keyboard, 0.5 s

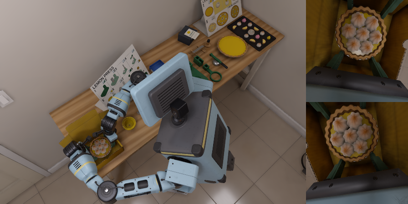R -292 1405 505, -16 98 -13, -63 0 77, 75. L -390 1406 423, 25 95 18, 63 -2 -78, 75. Base. Camera 1451, -1 87 49, 100 1 0

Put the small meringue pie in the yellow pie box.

R> d1 f22 z33 L> d1 f22 s1 z33
